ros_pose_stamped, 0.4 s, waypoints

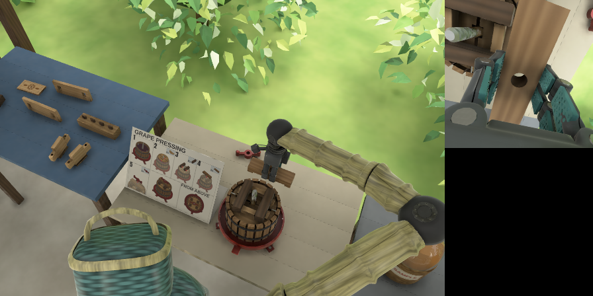R 656 -272 1039, 1 1 -100, 95 -31 1, 48. Base. Camera -107 -193 2207, 58 8 -81, 14 -99 0
pose: {position: {x: 0.6565, y: -0.2717, z: 1.0394}, orientation: {x: -0.809, y: -0.588, z: -0.007, w: 0.001}}
gripper: {position: 0.0478}
base: {forward: 0.0000, left: 0.0000, turn_left: 0.000}

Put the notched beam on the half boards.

pose: {position: {x: 0.5814, y: -0.2245, z: 1.0690}, orientation: {x: -0.805, y: -0.593, z: -0.002, w: 0.001}}
gripper: {position: 0.0379}
